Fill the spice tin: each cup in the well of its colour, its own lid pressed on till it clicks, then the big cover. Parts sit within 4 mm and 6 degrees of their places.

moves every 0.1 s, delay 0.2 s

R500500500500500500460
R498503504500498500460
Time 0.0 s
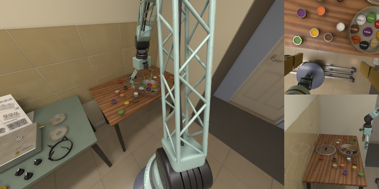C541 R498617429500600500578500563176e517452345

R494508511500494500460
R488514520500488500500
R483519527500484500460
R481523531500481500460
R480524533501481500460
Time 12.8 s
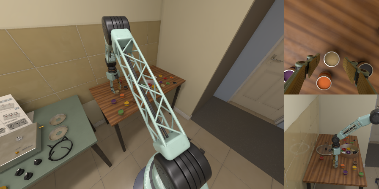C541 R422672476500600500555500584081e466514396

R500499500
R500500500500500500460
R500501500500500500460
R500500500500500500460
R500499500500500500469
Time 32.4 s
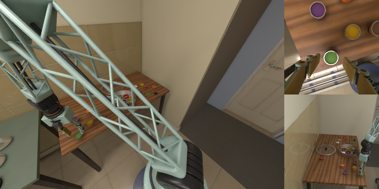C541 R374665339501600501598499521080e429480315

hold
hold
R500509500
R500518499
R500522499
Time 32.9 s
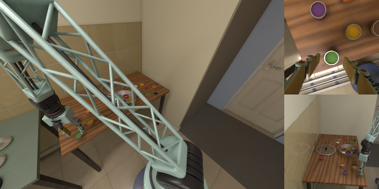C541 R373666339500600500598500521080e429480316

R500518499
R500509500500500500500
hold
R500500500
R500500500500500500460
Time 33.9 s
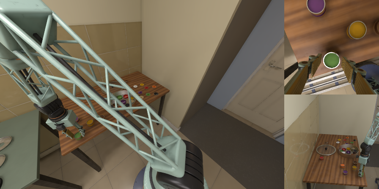C541 R373674339500600500598500521057e424485318

hold
hold
R500490500
R501480502
R506468511
R511463522
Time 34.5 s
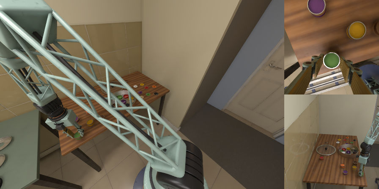C541 R373671339500600500598500521056e425484317

R518466535
R522475544
R525486551
R526491552
R526496553
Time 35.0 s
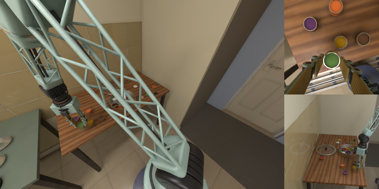C541 R381656355499600499598501521056e439474322

R526499553
R527500552
R527501552
R526500553
R526501553
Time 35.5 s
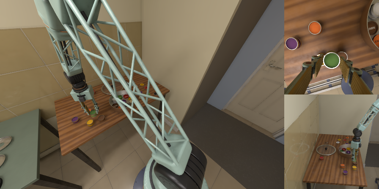C541 R395654382499600498598501521056e449474338

R526500553
R527501553
R527501553
R527501553
R526500553
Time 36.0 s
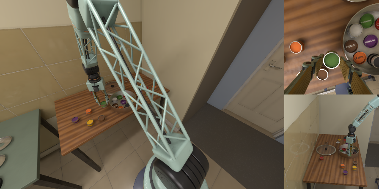C541 R410654412500600498598501521056e460479357

R526500553
R526501553
R526501553
R525501551
R524501547
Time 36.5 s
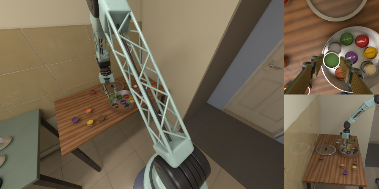C541 R422654437500600498598501521056e467484369

R519501537
R513500526
R506500513
hold
hold
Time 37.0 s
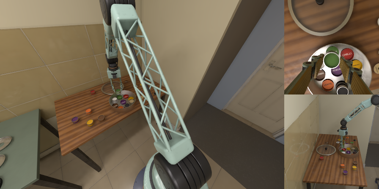C541 R432654457500600499598501521056e474490380

hold
R499510500
R500520500
R500532501
R500535500
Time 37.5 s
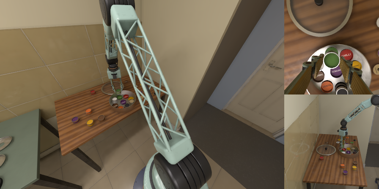C541 R432658457500600500598500521056e473493382

R499530500
R500520499
R500511500
R500509500
R500506500
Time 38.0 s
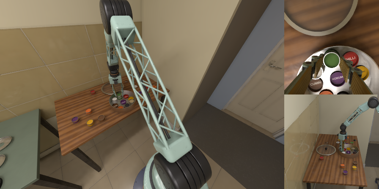C541 R432671457500600500598500521056e471500387

hold
R500500500
hold
R500500500500499500510
R500500500500499500506
R500500500500500500500
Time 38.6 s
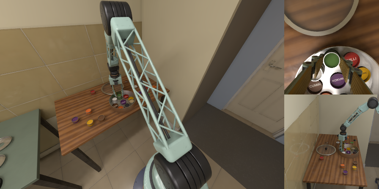C541 R432673457500600500598500522056e470501388

hold
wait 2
R500492500
R500483500
R499470500500501500500
R495464501500503500518
